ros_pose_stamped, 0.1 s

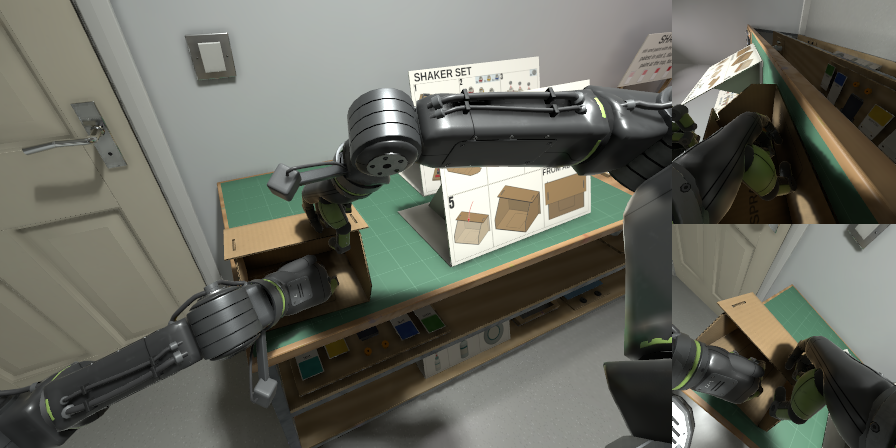R 425 -103 119, -9 -3 -100, 95 29 -9, 17, tips 17 23 107, 17 68 107, 6 44 74, -10 40 66, -22 39 60. L 437 -58 2, 72 1 -70, -4 100 -3, 16, tips 15 -26 105, 17 -70 106, 6 -44 70, -10 -40 62, -22 -39 56. Base. Head -16 41. Camera 100 -25 442, 73 -21 -65, -28 -96 0
right_pose: {position: {x: 0.4246, y: -0.1035, z: 0.1194}, orientation: {x: -0.594, y: -0.803, z: 0.037, w: 0.026}}
right_gripper: {position: 0.0173}
right_thumb: {thumb_x: 0.0172, thumb_y: 0.0235, thumb_z: 0.1067}
right_index: {index_x: 0.0172, index_y: 0.0680, index_z: 0.1071}
right_middle: {middle_x: 0.0063, middle_y: 0.0435, middle_z: 0.0743}
right_ring: {ring_x: -0.0098, ring_y: 0.0403, ring_z: 0.0659}
right_little: {little_x: -0.0215, little_y: 0.0391, little_z: 0.0596}
left_pose: {position: {x: 0.4366, y: -0.0579, z: 0.0024}, orientation: {x: -0.026, y: 0.920, z: -0.007, w: 0.390}}
left_gripper: {position: 0.0160}
left_thumb: {thumb_x: 0.0152, thumb_y: -0.0259, thumb_z: 0.1045}
left_index: {index_x: 0.0171, index_y: -0.0699, index_z: 0.1062}
left_middle: {middle_x: 0.0063, middle_y: -0.0439, middle_z: 0.0700}
left_ring: {ring_x: -0.0102, ring_y: -0.0405, ring_z: 0.0621}
left_little: {little_x: -0.0218, little_y: -0.0393, little_z: 0.0562}
base: {forward: 0.0000, left: 0.0000, turn_left: 0.000}
head: {pan: -0.282, tilt: 0.714}

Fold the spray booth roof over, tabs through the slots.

right_pose: {position: {x: 0.4260, y: -0.1036, z: 0.1148}, orientation: {x: -0.594, y: -0.803, z: 0.039, w: 0.027}}
right_gripper: {position: 0.0189}
right_thumb: {thumb_x: 0.0173, thumb_y: 0.0234, thumb_z: 0.1067}
right_index: {index_x: 0.0162, index_y: 0.0703, index_z: 0.1087}
right_middle: {middle_x: 0.0062, middle_y: 0.0436, middle_z: 0.0740}
right_ring: {ring_x: -0.0099, ring_y: 0.0406, ring_z: 0.0658}
right_little: {little_x: -0.0213, little_y: 0.0391, little_z: 0.0597}
left_pose: {position: {x: 0.4373, y: -0.0550, z: -0.0079}, orientation: {x: -0.025, y: 0.923, z: 0.001, w: 0.385}}
left_gripper: {position: 0.0166}
left_thumb: {thumb_x: 0.0172, thumb_y: -0.0248, thumb_z: 0.1061}
left_index: {index_x: 0.0169, index_y: -0.0680, index_z: 0.1068}
left_middle: {middle_x: 0.0063, middle_y: -0.0439, middle_z: 0.0693}
left_ring: {ring_x: -0.0100, ring_y: -0.0407, ring_z: 0.0614}
left_little: {little_x: -0.0214, little_y: -0.0398, little_z: 0.0556}
base: {forward: 0.0000, left: 0.0001, turn_left: 0.000}
head: {pan: -0.281, tilt: 0.714}
